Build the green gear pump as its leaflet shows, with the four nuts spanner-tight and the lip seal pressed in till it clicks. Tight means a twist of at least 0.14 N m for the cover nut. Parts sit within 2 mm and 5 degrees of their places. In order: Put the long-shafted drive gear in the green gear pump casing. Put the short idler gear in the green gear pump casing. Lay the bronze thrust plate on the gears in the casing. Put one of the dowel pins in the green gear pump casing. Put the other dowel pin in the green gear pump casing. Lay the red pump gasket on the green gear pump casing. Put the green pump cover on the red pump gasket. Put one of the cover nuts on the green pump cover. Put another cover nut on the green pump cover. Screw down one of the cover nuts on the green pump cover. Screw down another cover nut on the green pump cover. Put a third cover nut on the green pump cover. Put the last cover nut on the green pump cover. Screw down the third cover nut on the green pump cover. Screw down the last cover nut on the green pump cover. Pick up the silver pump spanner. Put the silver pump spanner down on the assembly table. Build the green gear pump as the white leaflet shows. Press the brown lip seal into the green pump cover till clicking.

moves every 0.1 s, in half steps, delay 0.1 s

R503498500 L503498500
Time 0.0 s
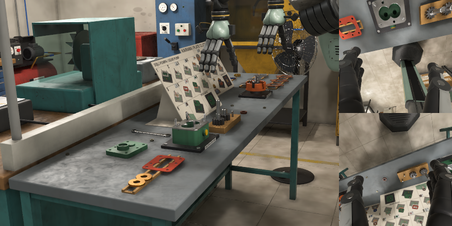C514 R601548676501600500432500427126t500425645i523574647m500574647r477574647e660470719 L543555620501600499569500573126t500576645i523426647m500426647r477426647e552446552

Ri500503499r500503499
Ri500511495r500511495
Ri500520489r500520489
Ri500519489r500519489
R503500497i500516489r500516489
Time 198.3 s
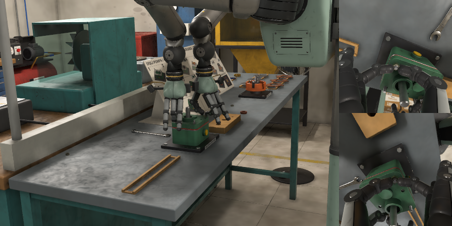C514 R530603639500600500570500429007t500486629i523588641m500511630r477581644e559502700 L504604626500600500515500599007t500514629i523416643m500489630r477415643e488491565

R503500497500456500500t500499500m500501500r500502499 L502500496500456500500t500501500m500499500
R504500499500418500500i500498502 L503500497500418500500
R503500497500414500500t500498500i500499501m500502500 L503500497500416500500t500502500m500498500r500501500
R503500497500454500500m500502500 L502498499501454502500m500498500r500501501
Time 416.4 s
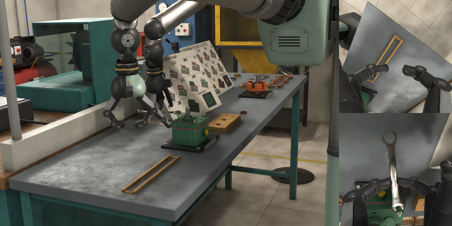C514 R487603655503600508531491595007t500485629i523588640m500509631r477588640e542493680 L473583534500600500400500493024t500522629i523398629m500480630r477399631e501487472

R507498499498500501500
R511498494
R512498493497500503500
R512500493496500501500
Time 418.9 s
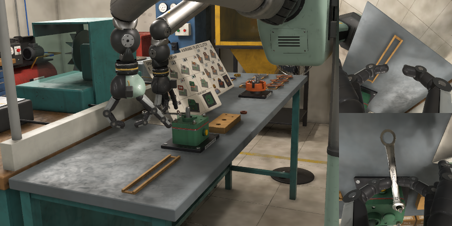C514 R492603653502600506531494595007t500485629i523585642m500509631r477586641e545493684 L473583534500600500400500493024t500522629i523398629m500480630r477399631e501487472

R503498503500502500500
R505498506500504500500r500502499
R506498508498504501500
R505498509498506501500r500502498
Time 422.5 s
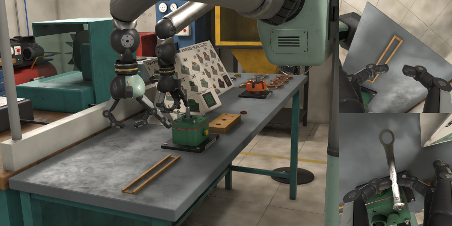C514 R498603659504600504565495576007t500485629i523578645m500509632r477581644e551496693 L473583534500600500400500493024t500522629i523398629m500480630r477399631e501487472

hold
R505498503
R503498500500492500500
R499498496500486500500
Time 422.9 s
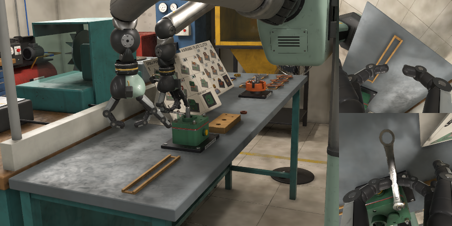C514 R498603659504600504565495576007t500485629i523578645m500509632r477581645e551496693 L473583534500600500400500493024t500522629i523398629m500480630r477399631e501487472

R499498496500488500500
hold
hold
R495498504
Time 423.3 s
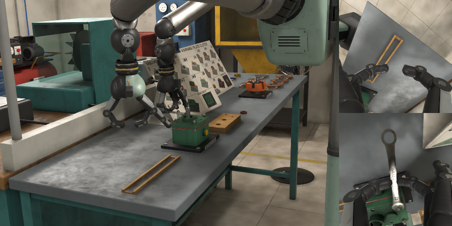C514 R498604659504600504560495580007t500485629i523578645m500509632r477581645e550495692 L473583534500600500400500493024t500522629i523398629m500480630r477399631e501487472

R488498507
R486498509
R485498507
R485496507
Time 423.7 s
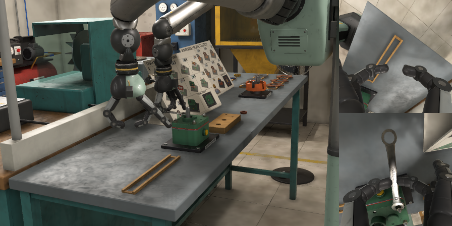C514 R495603660504600504560495580007t500485629i523578645m500509632r477581645e549495691 L473583534500600500400500493024t500522629i523398629m500480630r477399631e501487472

R488496507
R494498505
hold
hold
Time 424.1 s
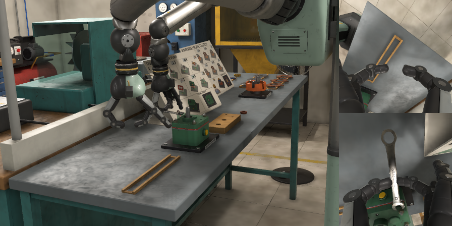C514 R492603661504600504559495580007t500485629i523578645m500509632r477581645e548496689 L473583534500600500400500493024t500522629i523398629m500480630r477399631e501487472

hold
R516468495
R533442486
R558436473
R579448461500502500500
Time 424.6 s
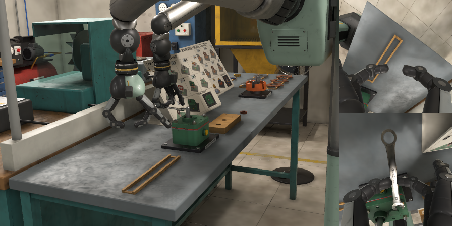C514 R495597659503600504560495580007t500485629i523578645m500509632r477581645e550492691 L473583534500600500400500493024t500522629i523398629m500480630r477399631e501487472

R588454456500510500500e526460520
R586460453500524500500e520454509
R576476454499544498500e511476504
R564490455499560498500e504500505
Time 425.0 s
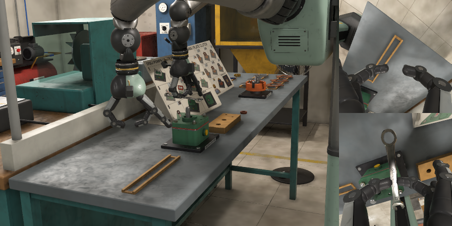C514 R511588652503600505564495577007t500485629i523578645m500509632r477581645e556483696 L473583534500600500400500493024t500522629i523398629m500480630r477399631e501487472

R547500462499568498500e496494495
R536508468499570498500e494496492
R532510469500568500500e493514498
R530510470500568500500e494522502
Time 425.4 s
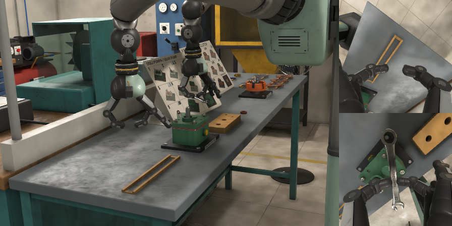C514 R523587643505600502591495541007t500485629i523578645m500509632r477581645e556482696 L473583534500600500400500493024t500522629i523398629m500480630r477399631e501487472

R530512473500568500500e495522504
R531512472500570500500e495522504
R531510472497570500500e497522500
R530510470498568501500
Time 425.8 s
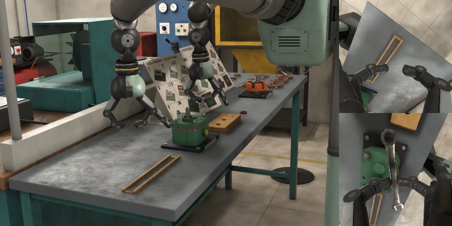C514 R529589636506600500599495490007t500485629i523578645m500509632r477581645e555487696 L473583534500600500400500493024t500522629i523398629m500480630r477399631e501487472

R530512470500568500500
R530512470500570500500
R531510472500570500500
R531510472500570500500
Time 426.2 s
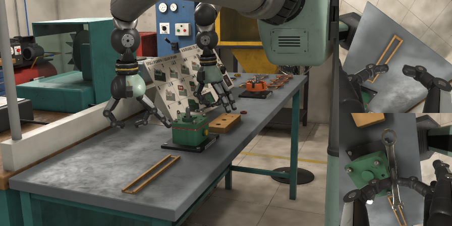C514 R536593629504600497577494436007t500485629i523578645m500509632r477581645e554492695 L473583534500600500400500493024t500522629i523398629m500480630r477399631e501487472

R531512472500568500500
R531512472498568501500e490518490
R530510470498570501500
R528512472500566500500e481506480
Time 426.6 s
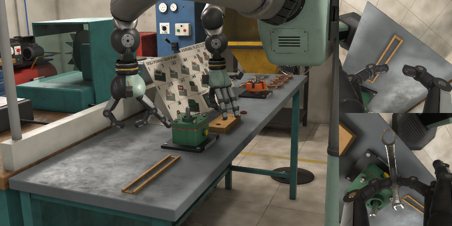C514 R542595622502600495535494406007t500485629i523578645m500509632r477581645e551497693 L473583534500600500400500493024t500522629i523398629m500480630r477399631e501487472

R522528482500546500500e481506477
R512538493500524500500e487518487
R507528499e496514495
hold
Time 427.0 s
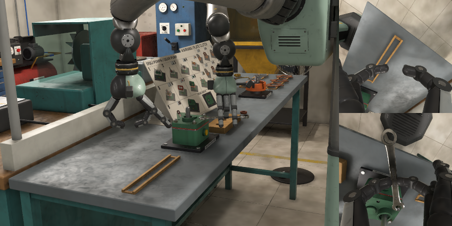C514 R546601618500600495500495400007t500485629i523578645m500509632r477581645e548500689 L473583534500600500400500493024t500522629i523398629m500480630r477399631e501487472

hold
hold
hold
R498500501496500501500
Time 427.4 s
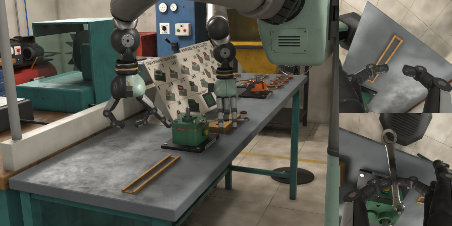C514 R546602618500600494499494400007t500485629i523578645m500509632r477581645e547500689 L473583534500600500400500493024t500522629i523398629m500480630r477399631e501487472

R494500505493502501500
R492500509493502501500
R492500506
R494500502497500500500
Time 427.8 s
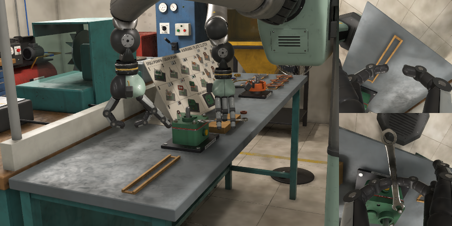C514 R545603619500600491498491400007t500485629i523578645m500509632r477581645e550501692 L473583534500600500400500493024t500522629i523398629m500480630r477399631e501487472

R496500498
R499500498
R500498500
R500498500
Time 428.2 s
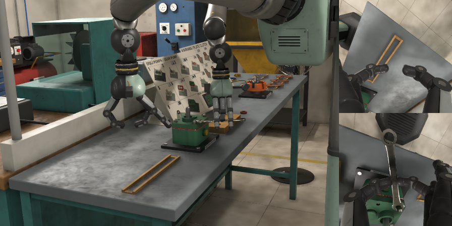C514 R543603619500599489498490401007t500485629i523578645m500509632r477581645e551501693 L473583534500600500400500493024t500522629i523398629m500480630r477399631e501487472

hold
R501500502
R498498501
hold
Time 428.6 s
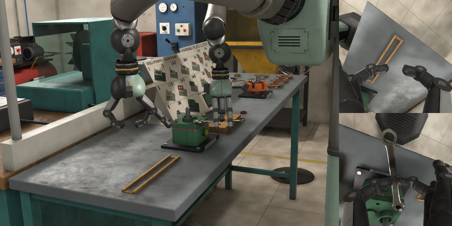C514 R543603619500599489498489401007t500485629i523578645m500509632r477581645e551501693 L473583534500600500400500493024t500522629i523398629m500480630r477399631e501487472

R500498500t500505497m500491493r500500499
R503498500
Rr500499500
Rm500492495r500498501
